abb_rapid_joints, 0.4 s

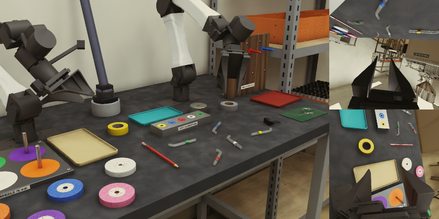R joints 18 -60 146 60 72 107, 191 -160 139, 42 46 -78, 88 0 47, 75. L joints -2 -18 137 10 52 -21, 388 216 121, 62 -60 -50, 65 75 -9, 33. Camera 1050 -548 417, -75 58 -33, 61 79 -1
T_ROB_R: MoveAbsJ [17.7,-60.1,145.7,59.8,71.9,106.7], vmax, fine, tool0;
T_ROB_R: g_MoveTo 75.0;
T_ROB_L: MoveAbsJ [-1.6,-17.7,136.7,10.5,51.9,-21.2], vmax, fine, tool0;
T_ROB_L: g_MoveTo 33.3;

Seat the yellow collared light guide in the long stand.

T_ROB_L: MoveAbsJ [-4.4,3.8,111.4,39.3,48.3,-55.4], vmax, fine, tool0;
